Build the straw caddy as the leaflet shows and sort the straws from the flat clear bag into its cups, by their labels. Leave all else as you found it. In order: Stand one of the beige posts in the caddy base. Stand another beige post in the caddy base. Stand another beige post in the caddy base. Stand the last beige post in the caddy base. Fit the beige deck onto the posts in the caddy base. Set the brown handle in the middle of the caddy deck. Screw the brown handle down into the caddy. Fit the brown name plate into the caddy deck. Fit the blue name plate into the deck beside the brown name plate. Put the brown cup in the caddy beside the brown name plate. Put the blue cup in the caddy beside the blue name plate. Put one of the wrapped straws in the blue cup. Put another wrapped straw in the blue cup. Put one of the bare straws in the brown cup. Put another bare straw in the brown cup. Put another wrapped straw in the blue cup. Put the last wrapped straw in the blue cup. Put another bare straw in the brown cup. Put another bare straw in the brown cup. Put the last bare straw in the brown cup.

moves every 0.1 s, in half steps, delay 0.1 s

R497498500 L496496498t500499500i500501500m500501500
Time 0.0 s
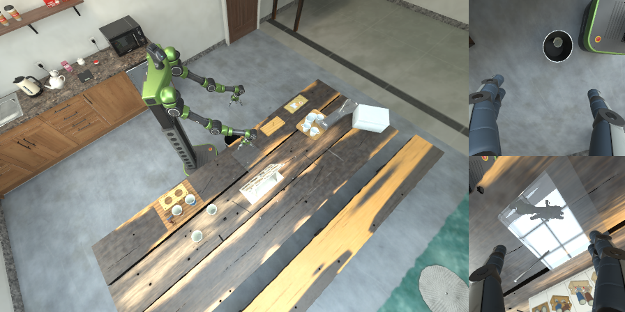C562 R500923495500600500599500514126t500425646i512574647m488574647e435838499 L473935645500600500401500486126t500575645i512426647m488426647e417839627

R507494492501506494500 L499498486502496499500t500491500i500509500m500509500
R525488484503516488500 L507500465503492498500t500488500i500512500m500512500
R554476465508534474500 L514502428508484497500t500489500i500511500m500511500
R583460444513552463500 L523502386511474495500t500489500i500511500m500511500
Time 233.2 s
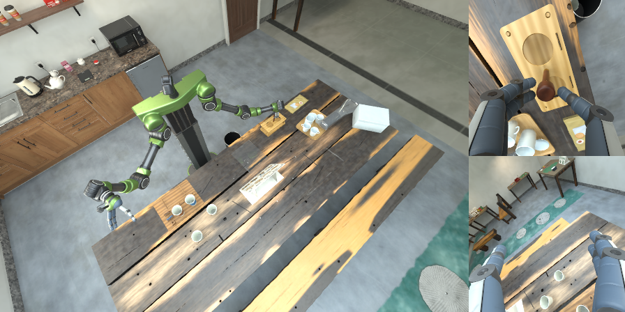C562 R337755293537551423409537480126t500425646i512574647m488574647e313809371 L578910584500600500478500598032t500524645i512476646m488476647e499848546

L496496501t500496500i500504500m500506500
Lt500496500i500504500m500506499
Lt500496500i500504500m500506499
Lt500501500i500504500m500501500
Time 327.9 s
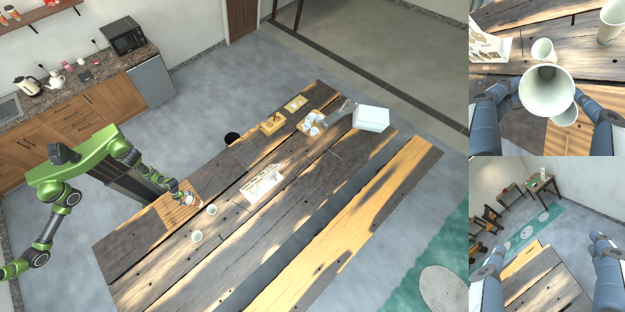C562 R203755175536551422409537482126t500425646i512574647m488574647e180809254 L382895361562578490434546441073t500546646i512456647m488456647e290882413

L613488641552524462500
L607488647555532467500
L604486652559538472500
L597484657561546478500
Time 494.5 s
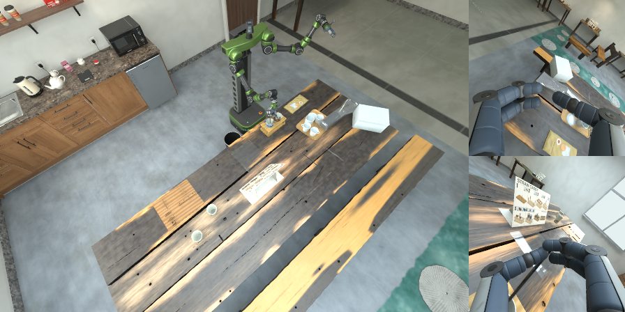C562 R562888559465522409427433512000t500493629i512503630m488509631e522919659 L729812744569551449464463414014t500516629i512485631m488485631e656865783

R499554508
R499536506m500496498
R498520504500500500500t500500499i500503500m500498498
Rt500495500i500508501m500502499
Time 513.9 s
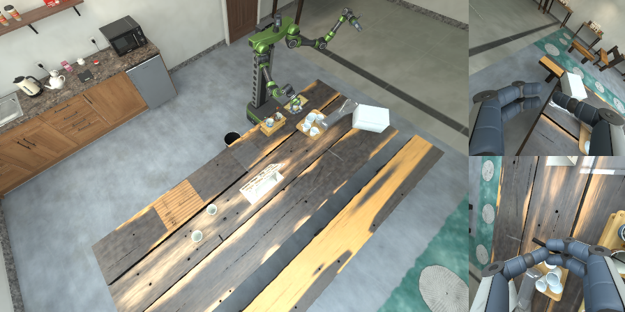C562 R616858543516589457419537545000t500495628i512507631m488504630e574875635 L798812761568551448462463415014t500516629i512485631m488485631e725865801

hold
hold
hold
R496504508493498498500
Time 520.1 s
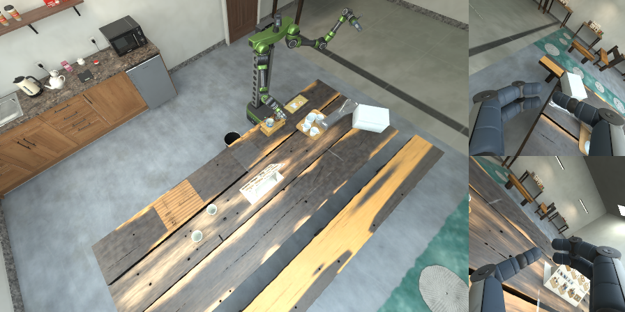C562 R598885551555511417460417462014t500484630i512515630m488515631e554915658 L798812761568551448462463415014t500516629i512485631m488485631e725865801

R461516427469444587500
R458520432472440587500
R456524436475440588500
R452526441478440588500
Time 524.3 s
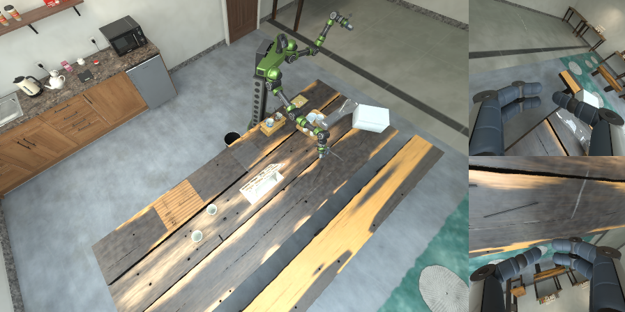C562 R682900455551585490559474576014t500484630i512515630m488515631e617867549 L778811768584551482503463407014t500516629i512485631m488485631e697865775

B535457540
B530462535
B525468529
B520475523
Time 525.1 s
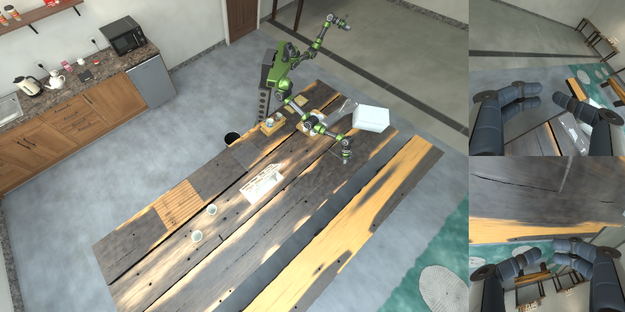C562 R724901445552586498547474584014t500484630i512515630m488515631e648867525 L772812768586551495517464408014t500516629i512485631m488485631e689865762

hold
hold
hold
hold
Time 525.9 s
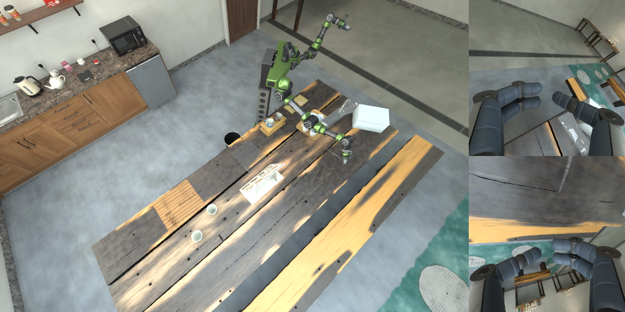C562 R724900445552585498547474585014t500484630i512515630m488515631e648867525 L772812769586551495517463408014t500516629i512485631m488485631e690865761

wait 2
R497500500 L497500500
R496510501e503508500 L497510500e503512498
R496528501e503526500 L496528501e503530498
R497548502e503544500 L497548500e502550496
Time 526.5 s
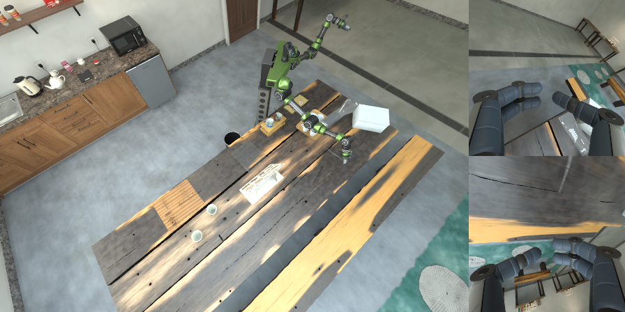C562 R724900445552585498547474585014t500484630i512515630m488515631e648867525 L772812769586551495517463408014t500516629i512485631m488485631e690866761

R498562501e501554502 L497562500e502562496
R498568501e501558502 L497568500e501568494
R498564501e501556502 L497562500e500564497
R496554501e502552499 L497552500e503554498
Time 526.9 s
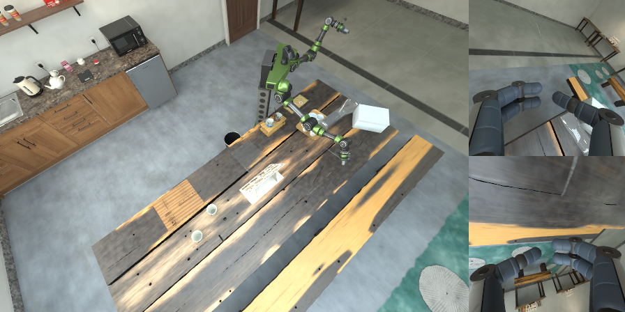C562 R724910445552585498547474585014t500484630i512515630m488515631e648876525 L772821769586551495517463408014t500516629i512485631m488485631e689875761

R496536501e502540499 L497534500e504538499
hold
hold
L496500501
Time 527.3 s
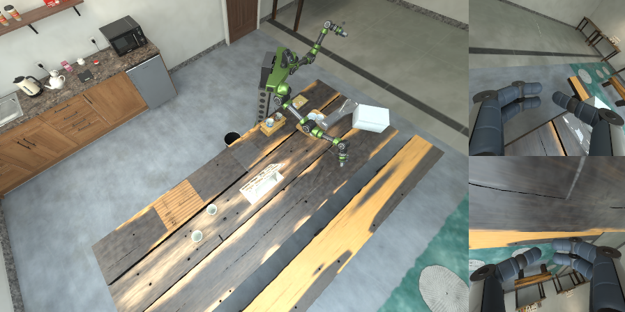C562 R724917445552585498547474584014t500484630i512515630m488515631e648884525 L772828769586551495517463408014t500516629i512485631m488485631e690882761

hold
hold
R498500501
R496500501
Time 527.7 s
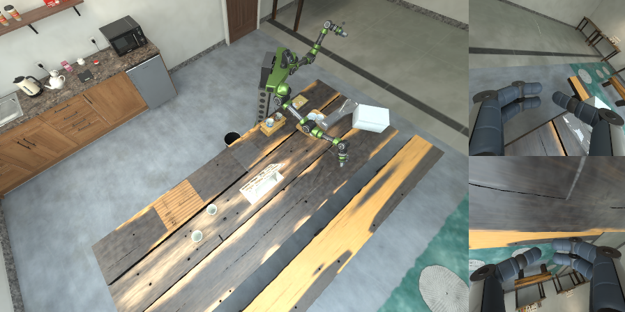C562 R724917445552585498547474585014t500484630i512515630m488515631e648884525 L772828769586551495517463408014t500516629i512485631m488485631e690882761

R478510504498496507500
R455526506497490517500 L497498500
R417550509496480535500
R384572511497472550500
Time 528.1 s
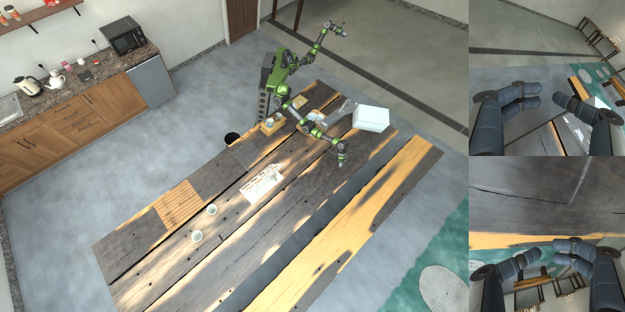C562 R722919446549587498546476586014t500484630i512515630m488515631e648886526 L772828769586551495517463408014t500516629i512485631m488485631e690882761

R362592514496466560500
R359602517496466562500
R380604519494466556500
R409598517493468548500
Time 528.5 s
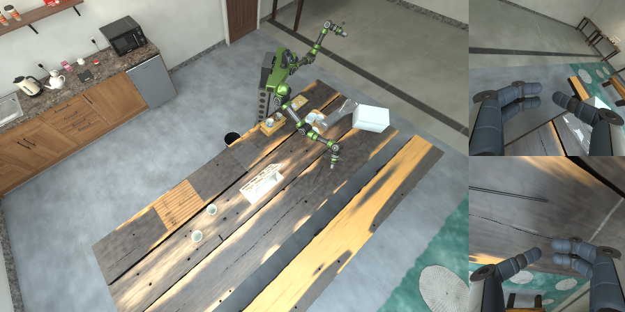C562 R702932448522597502536490593014t500484630i512515630m488515631e643899528 L772828769586551495517463408014t500516629i512485631m488485631e690882761

R442580513494476532500
R470556507
R490530503498494507500
R496514501
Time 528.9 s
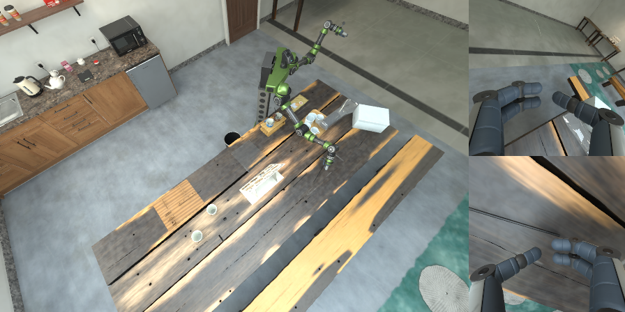C562 R690946450501600501523499597014t500484630i512515630m488515631e640909532 L772828769586551495517463408014t500516629i512485631m488485631e690882761

hold
hold
hold
R497516500
R496534498
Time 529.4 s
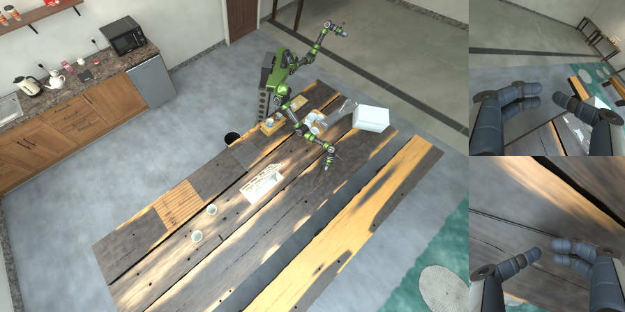C562 R689948450500600500522500597014t500484630i512515630m488515631e640910532 L772828769586551495517463408014t500516629i512485631m488485631e690882761

R495558496500498500500
R495568496
R496564498
R497550500
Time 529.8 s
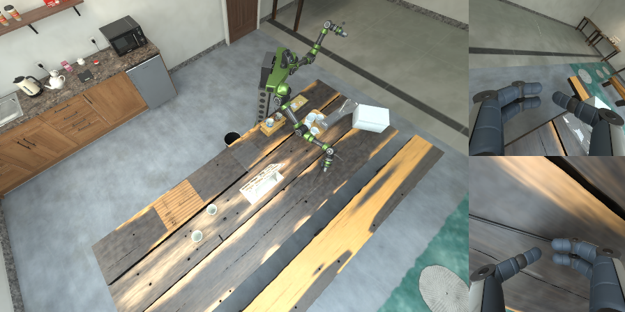C562 R689956449500600500522500598014t500484630i512515630m488515631e639912533 L772828769586551495517463408014t500516629i512485631m488485631e690882761

R497532500499500498500
R497520500
R497510500
hold
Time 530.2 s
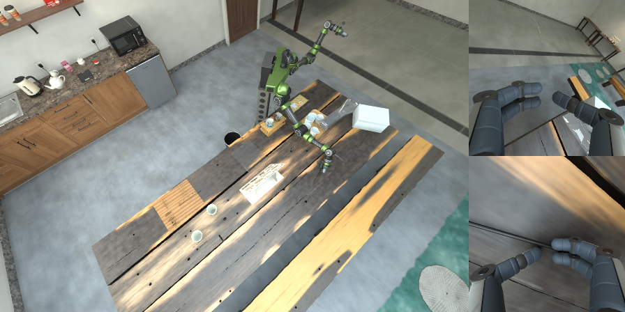C562 R689961449500600500522500598013t500484629i512515630m488515631e638913534 L772828769586551495517463408014t500516629i512485631m488485631e690882761

hold
hold
Rt500499502
hold
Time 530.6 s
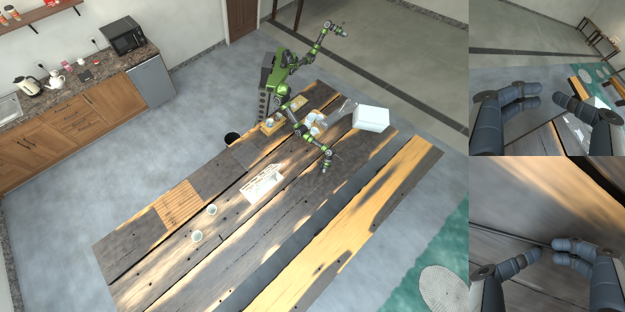C562 R689961449500600499522501598013t500485628i512515630m488515631e638913534 L772828769586551495517463408014t500516629i512485631m488485631e690882761

R498506501501492502500t500503501i500495500m500495500
R498506501503478500500t500504501
R498506501503472500500t500504501i500495500m500495500
R497506502t500504501i500495500m500495500
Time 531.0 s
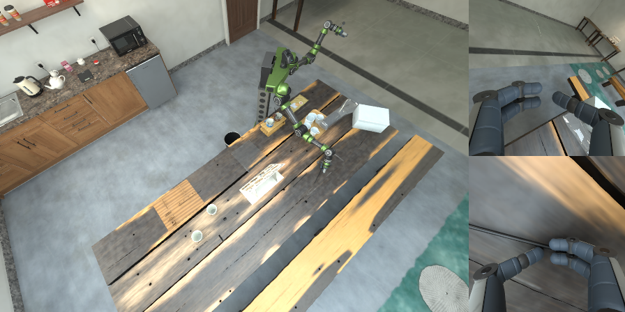C562 R689961449500600500516500599006t500488629i512511631m488511631e638913534 L772829769586551495517463408014t500516629i512485631m488485631e690882761

Rt500504501i500495500m500495500
Rt500504501i500495500m500495500
R497504502t500502501i500498500m500499500
R497498502t500502499i500497498m500498499
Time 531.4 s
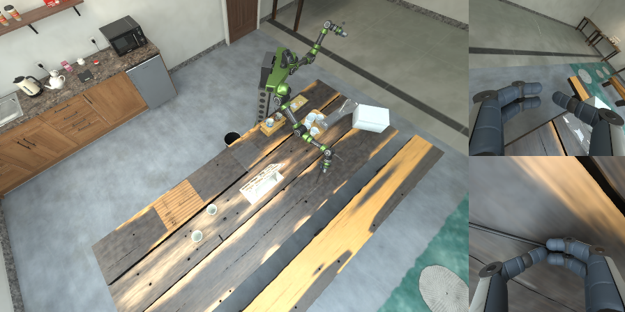C562 R689961449500600500509500600000t500492629i512508632m488506631e637915534 L772828769586551495517463409014t500516629i512485631m488485631e690882761

R497486502t500505497i500494497m500496498
R498468501t500507496i500493496m500495497
R497446500
R497430500t500504498i500495497m500498499
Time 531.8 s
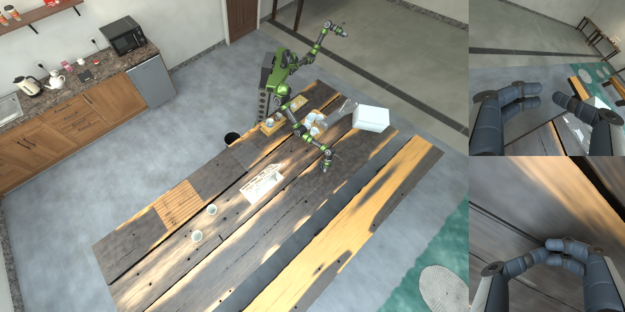C562 R689960449500600500509500600000t500494628i512507631m488504629e637915534 L772828769586551495517463408014t500516629i512485631m488485631e690882761

R497428500t500502499i500496498m500499500
R497438500t500501499
R497456500
R497474500
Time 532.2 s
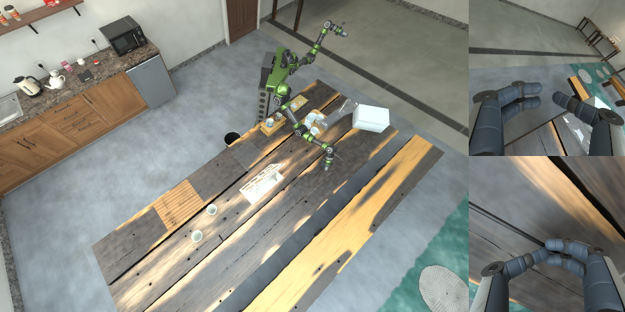C562 R689948449500600500509500600000t500494628i512507631m488503630e638912533 L772828769586551495517463408014t500516629i512485631m488485631e690882761

hold
hold
hold
hold
R507484492499506496500
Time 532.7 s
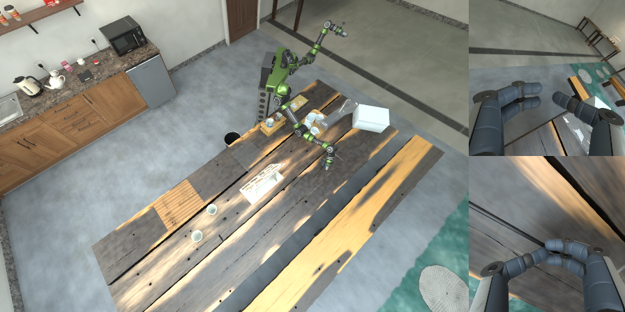C562 R689946449500600500509500600000t500494628i512506631m488503630e638911532 L772828769586551495517463408014t500516629i512485631m488485631e690882761

R518464484496514488500
R536430468492526479500
R548402457488538469500
R558384450484544462500
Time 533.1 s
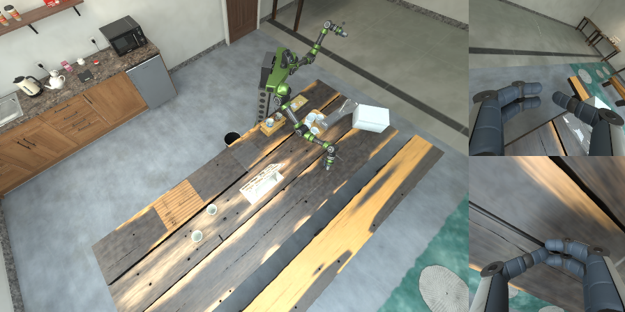C562 R691942447505600499515501599000t500494628i512506631m488503630e639908531 L772828769586551495517463408014t500516629i512485631m488485631e690882761

R558382450483544460500
R549402459487536465500
R536428471491526474500
R520458483494516485500
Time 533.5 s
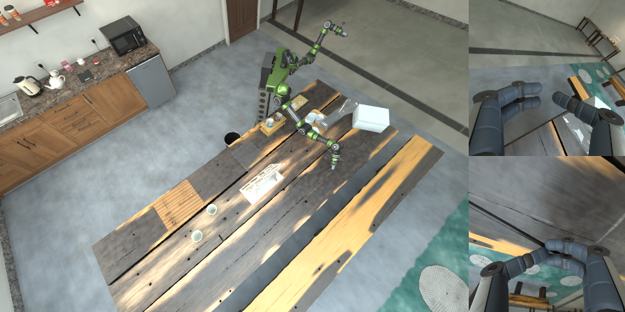C562 R701924439523596487538503592000t500494628i512506631m488503630e643897527 L772828769586551495517463408014t500516629i512485631m488485631e690882761

hold
Rt500502500
hold
hold
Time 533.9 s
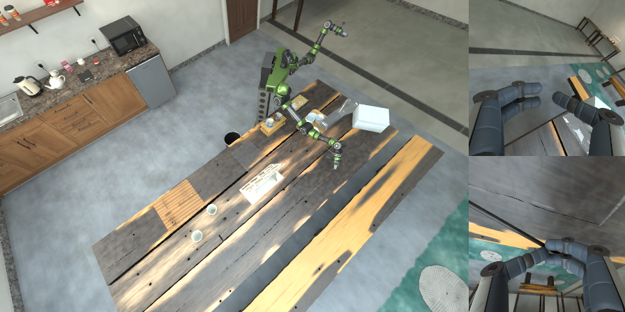C562 R704919437528594483545503589000t500494628i512506631m488503630e644894526 L772828769586551495517463408014t500516629i512485631m488485631e690882761

Rt500502499
R498494501 L497494500
R498482501e502478499 L497482500e503482498
R498464501e502458499 L497462500e503464498
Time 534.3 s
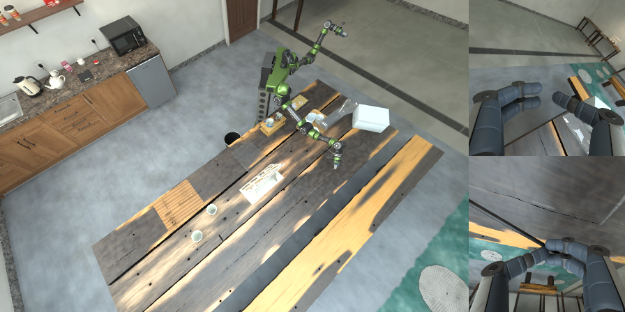C562 R704919437528594482545503589000t500494628i512506632m488503630e644894526 L772828769586551495517463408014t500516629i512485631m488485631e690882761

R497444500e502440499 L497444500e503446498
R496434501e503432498 L496432501e503436498
R496430501e503430498 L496430501e503432498
R496434501e502432499 L497434500e503436498
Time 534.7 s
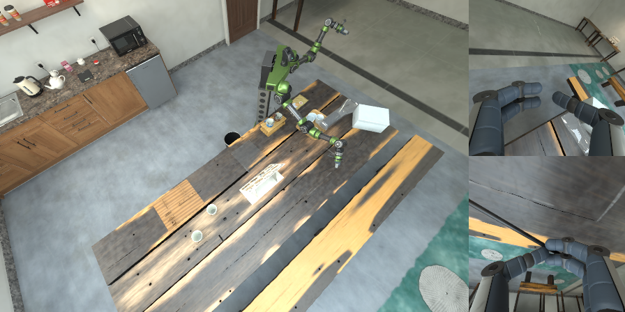C562 R704911436528594483545503589000t500494628i512506632m488503630e644887526 L772821769586551495517463408014t500516629i512485631m488485631e690875761

R498448501e503440500 L497448500e502450496
hold
hold
hold
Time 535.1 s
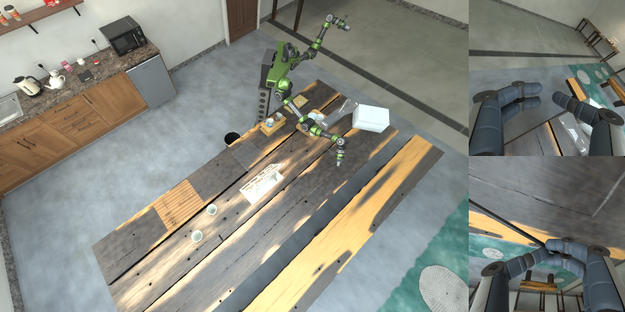C562 R704902437528594483545503589000t500494628i512506632m488503630e644877526 L772812769586551495517463408014t500516629i512485631m488485631e690866761

R497496500
hold
hold
hold
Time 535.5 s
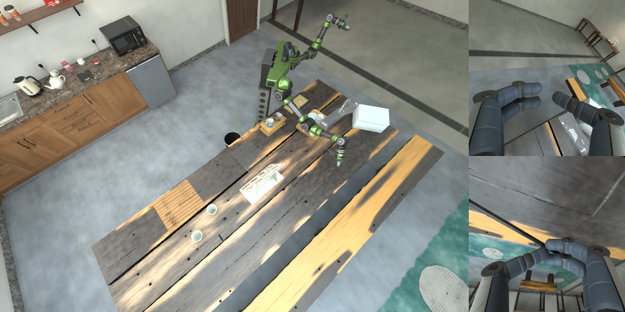C562 R704902437528594483545503589000t500494628i512506632m488503630e644877526 L772812769586551495517463408014t500516629i512485631m488485631e690865761

B500501499
B499506496
L498498501 B497514491
B495523486
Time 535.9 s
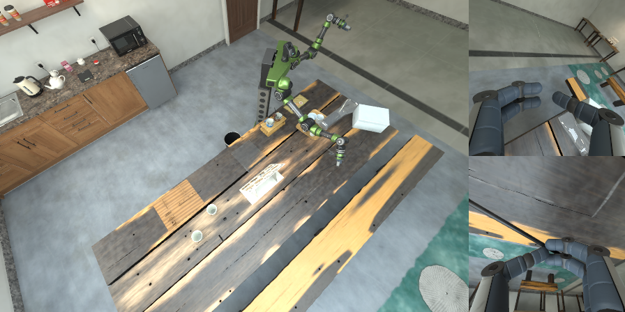C562 R703903436528594483545503589000t500494628i512506632m488503630e644877527 L773811768586551495516464408014t500516629i512485631m488485631e690865762

R499492508500500500500 B493530481
B492537477
B490544472
B489551468
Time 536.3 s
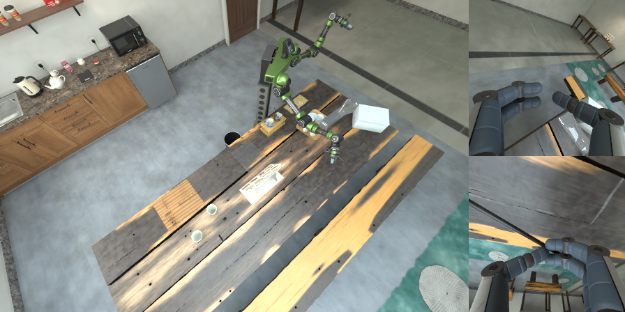C562 R691902444527594481550503586000t500494628i512506632m488503630e638877535 L780811771585551490511463408014t500516629i512485631m488485631e696865768

B488557464
R498496504 B488561462
B487565459
B487569457
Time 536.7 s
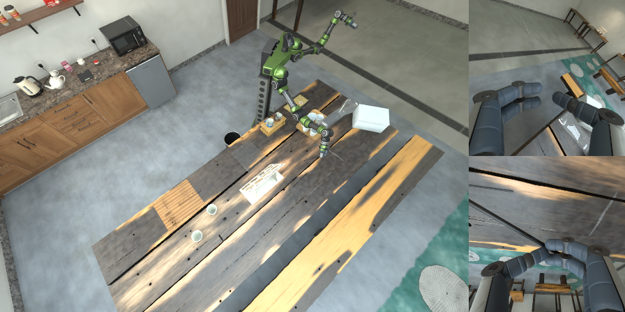C562 R671902458525594478559503581000t500494628i512506632m488503630e629877554 L794811774584551481501463407014t500516629i512485631m488485631e710865780

B486572454
B486573453
B486574453
B486574454
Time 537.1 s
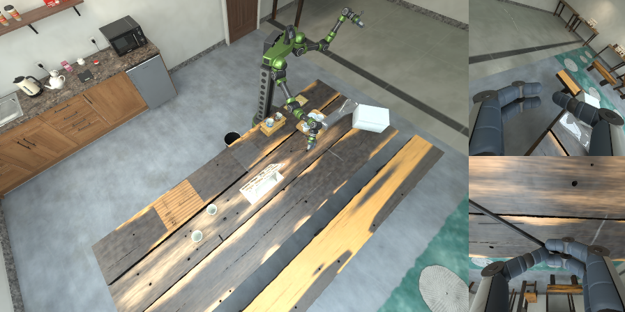C562 R648902479522594475569503572000t500494628i512506632m488503630e619877579 L812812776581551470489463408014t500516629i512485631m488485631e728865792

B486573454
B486570455
B487567457
B488564460
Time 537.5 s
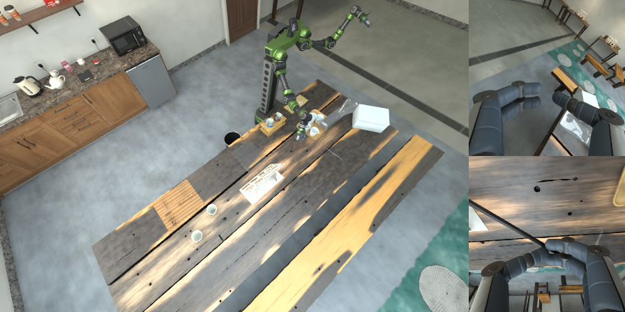C562 R629902503519594472578503562000t500494628i512506632m488503630e612877605 L830812776576551460477463410014t500516629i512485631m488485631e749865802

B488559463
B489554466
B490548470
B491541474
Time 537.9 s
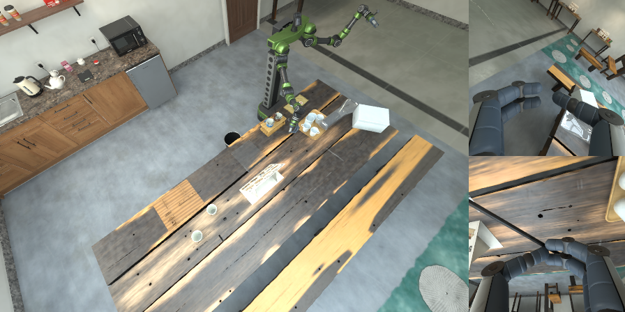C562 R617902521516594471584503555000t500494628i512506632m488503630e610877628 L843812774572551453469463412014t500516629i512485631m488485631e767865809

B492533479
B494526483
B496519488
B498511493
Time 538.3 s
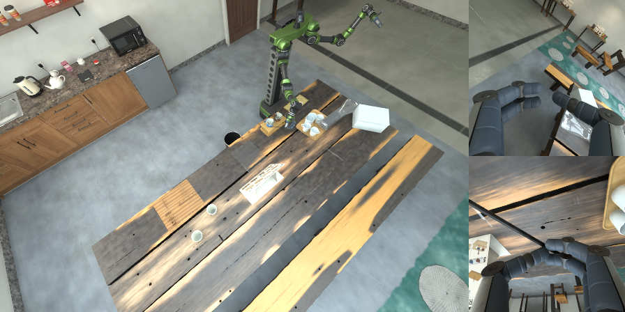C562 R609902535514594470587503549000t500494628i512506632m488503630e609877641 L851812772568551448463463415014t500516629i512485631m488485631e778865812

hold
hold
hold
hold
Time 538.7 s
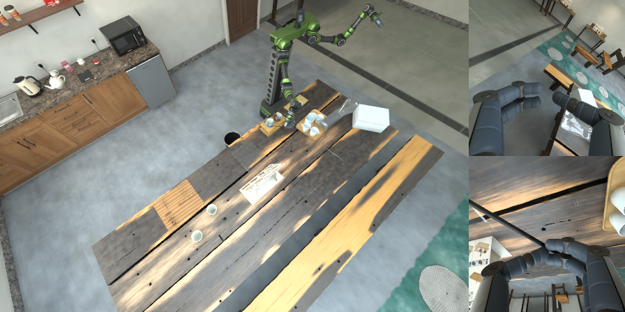C562 R608902536514594470588503548000t500494628i512506632m488503630e610877644 L852812771568551447462463415014t500516629i512485631m488485631e780865812

hold
hold
hold
hold
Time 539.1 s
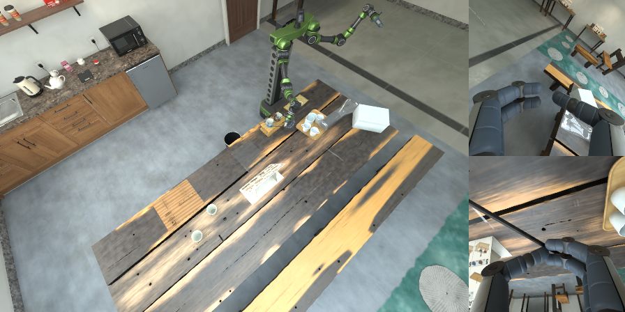C562 R608902536514594470587503548000t500494628i512506632m488503630e610877644 L852812772568551447462463415014t500516629i512485631m488485631e780865812

hold
R500494503494504492500
R504486505486508481500
R509476509473518463500
R512466513459528448500
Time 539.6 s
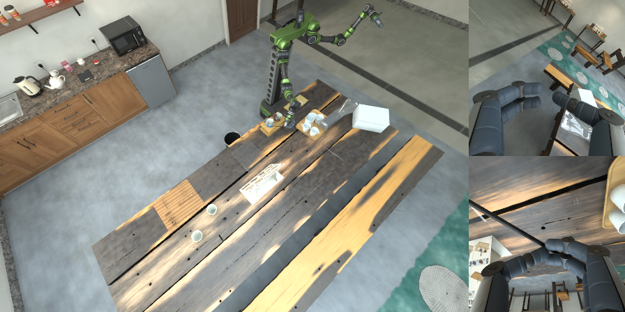C562 R609901536516593467588501547000t500494628i512506632m488503630e609879644 L852812771568551447462463415014t500516629i512485631m488485631e780865812

R513458521451540439500
R514450532447550435500
R509436553450562435500
R500424574454570437500
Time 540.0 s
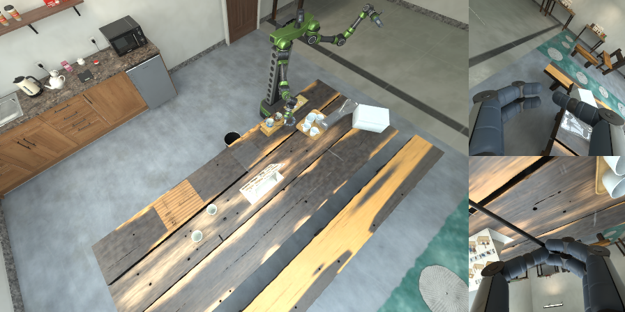C562 R611895538532574441594483531000t500494628i512506632m488503630e606893651 L852812772568551447462463415014t500516629i512485631m488485631e780865812

R484416601457572445500
R467416618460572455500
R448430632462572461500
R434450637462570466500
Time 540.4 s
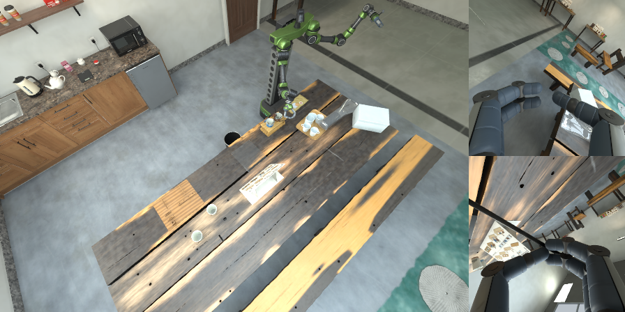C562 R611884549526549417592461505000t500494628i512506632m488503630e608908662 L852812772568551447462463415014t500516629i512485631m488485631e780865812

R429478626463560470500
R430498608465550476500
R443508581474536484500
R459510555480524490500
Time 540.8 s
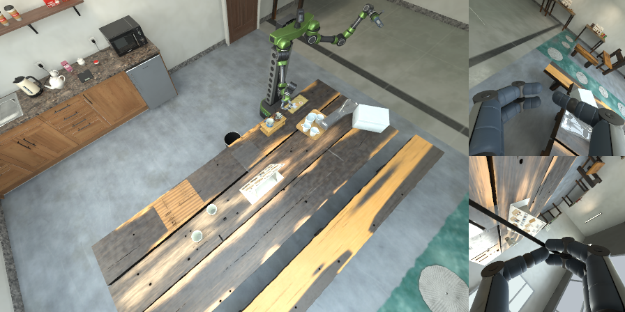C562 R601875569500527404580443484000t500494628i512506632m488503630e609920675 L852812772568551447462463415014t500516629i512485631m488485631e780865812

R475506531489514495500
hold
hold
hold
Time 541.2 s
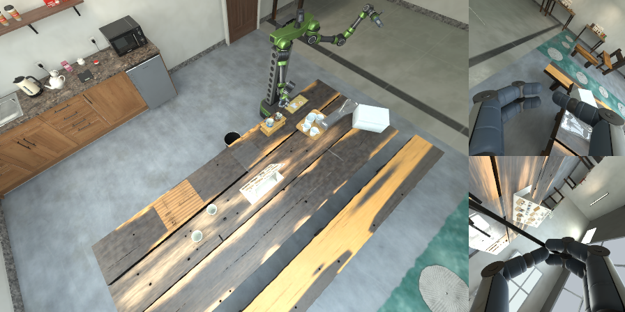C562 R594877579487516402574436480000t500494628i512506632m488503630e609924682 L852812772568551447462463415014t500516629i512485631m488485631e780865812

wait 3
R496502498
hold
hold
R497500500
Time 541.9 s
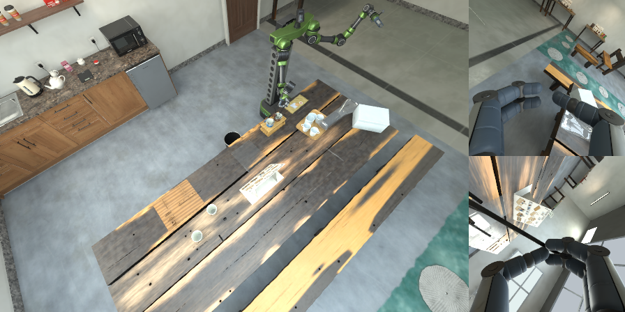C562 R594877578487516402574436480000t500494628i512506632m488503630e609924682 L852812772568551447462463415014t500516629i512485631m488485631e780865812

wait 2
R497516502
R496534505
R495566511
R493588515
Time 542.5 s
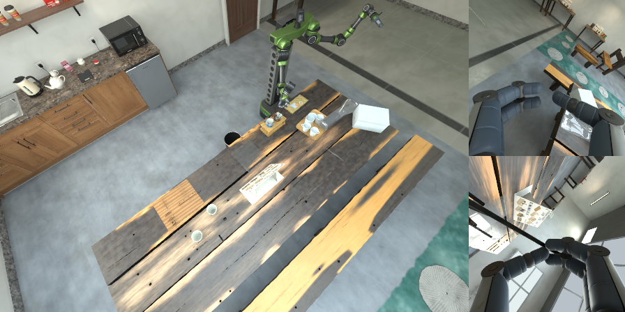C562 R594878578487516402574436480000t500494628i512506632m488503630e608925684 L852812772568551447462463415014t500516629i512485631m488485631e780865812

R492608516
R490614517
R491604514
R492586513
